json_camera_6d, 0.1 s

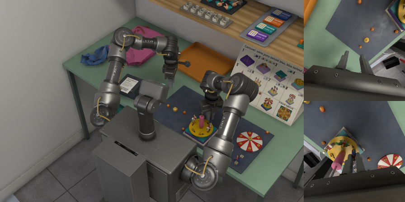R 296 83 1944, 5 70 71, 95 -25 19, 11. L 106 -97 2066, 5 70 71, -26 70 -67, 34. Base. Camera 1566, -5 -70 -71
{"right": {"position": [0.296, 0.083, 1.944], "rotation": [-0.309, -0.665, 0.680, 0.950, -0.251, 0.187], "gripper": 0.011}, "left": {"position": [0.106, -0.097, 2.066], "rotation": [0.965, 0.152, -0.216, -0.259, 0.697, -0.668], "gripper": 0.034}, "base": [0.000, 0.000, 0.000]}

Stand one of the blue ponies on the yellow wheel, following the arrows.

{"right": {"position": [0.296, 0.089, 1.951], "rotation": [-0.314, -0.667, 0.675, 0.948, -0.252, 0.192], "gripper": 0.007}, "left": {"position": [0.107, -0.097, 2.066], "rotation": [0.965, 0.152, -0.216, -0.259, 0.697, -0.668], "gripper": 0.034}, "base": [0.000, 0.000, 0.000]}
